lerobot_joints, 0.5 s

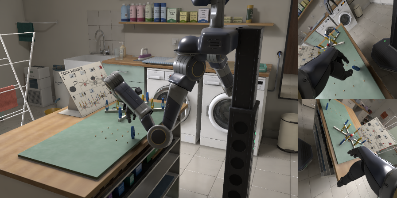R joints 106 43 -50 111 86 -116 -53, 270 -397 174, 0 0 -100, 70 71 0, 96, tips 15 -12 123, 21 106 124, 4 106 125, -13 107 122, -28 104 102. L joints 58 33 -50 109 73 -115 -61, 359 200 120, 0 -1 -100, 0 100 -1, 13, tips 15 -27 124, 15 -67 126, 6 -43 74, -10 -40 66, -22 -39 60. Torso joints 614. Base. Camera -257 1281 603, 42 -86 -30, -90 -44 -1
{"right_j1.pos": 106.4, "right_j2.pos": 43.3, "right_j3.pos": -49.8, "right_j4.pos": 110.9, "right_j5.pos": 85.9, "right_j6.pos": -115.6, "right_j7.pos": -53.1, "right_grip.pos": 100, "right_thumb_x.pos": 14.9, "right_thumb_y.pos": -12.0, "right_thumb_z.pos": 123.1, "right_index_x.pos": 21.1, "right_index_y.pos": 105.7, "right_index_z.pos": 124.2, "right_middle_x.pos": 4.0, "right_middle_y.pos": 106.3, "right_middle_z.pos": 125.3, "right_ring_x.pos": -12.5, "right_ring_y.pos": 106.7, "right_ring_z.pos": 121.6, "right_little_x.pos": -28.1, "right_little_y.pos": 104.4, "right_little_z.pos": 102.2, "left_j1.pos": 58.5, "left_j2.pos": 32.8, "left_j3.pos": -50.3, "left_j4.pos": 108.8, "left_j5.pos": 72.6, "left_j6.pos": -114.9, "left_j7.pos": -61.4, "left_grip.pos": 13, "left_thumb_x.pos": 15.0, "left_thumb_y.pos": -27.2, "left_thumb_z.pos": 124.2, "left_index_x.pos": 15.0, "left_index_y.pos": -66.6, "left_index_z.pos": 125.8, "left_middle_x.pos": 6.2, "left_middle_y.pos": -43.3, "left_middle_z.pos": 73.8, "left_ring_x.pos": -9.9, "left_ring_y.pos": -40.2, "left_ring_z.pos": 66.0, "left_little_x.pos": -21.8, "left_little_y.pos": -39.0, "left_little_z.pos": 59.6, "t1.pos": 613.8, "forward.pos": 0.0, "left.pos": 0.0, "turn_left.pos": 0.0}

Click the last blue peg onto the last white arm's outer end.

{"right_j1.pos": 106.3, "right_j2.pos": 43.3, "right_j3.pos": -49.8, "right_j4.pos": 111.1, "right_j5.pos": 85.9, "right_j6.pos": -115.6, "right_j7.pos": -52.8, "right_grip.pos": 100, "right_thumb_x.pos": 14.9, "right_thumb_y.pos": -12.0, "right_thumb_z.pos": 123.1, "right_index_x.pos": 21.1, "right_index_y.pos": 105.6, "right_index_z.pos": 124.2, "right_middle_x.pos": 3.9, "right_middle_y.pos": 106.3, "right_middle_z.pos": 125.3, "right_ring_x.pos": -12.6, "right_ring_y.pos": 106.7, "right_ring_z.pos": 121.6, "right_little_x.pos": -28.2, "right_little_y.pos": 104.3, "right_little_z.pos": 102.2, "left_j1.pos": 58.6, "left_j2.pos": 32.8, "left_j3.pos": -50.3, "left_j4.pos": 108.7, "left_j5.pos": 72.6, "left_j6.pos": -114.9, "left_j7.pos": -61.6, "left_grip.pos": 13, "left_thumb_x.pos": 15.1, "left_thumb_y.pos": -27.5, "left_thumb_z.pos": 124.2, "left_index_x.pos": 14.8, "left_index_y.pos": -66.2, "left_index_z.pos": 125.7, "left_middle_x.pos": 6.4, "left_middle_y.pos": -43.6, "left_middle_z.pos": 73.6, "left_ring_x.pos": -9.9, "left_ring_y.pos": -40.2, "left_ring_z.pos": 65.9, "left_little_x.pos": -21.4, "left_little_y.pos": -39.1, "left_little_z.pos": 59.1, "t1.pos": 613.8, "forward.pos": -0.5, "left.pos": 0.2, "turn_left.pos": 0.0}
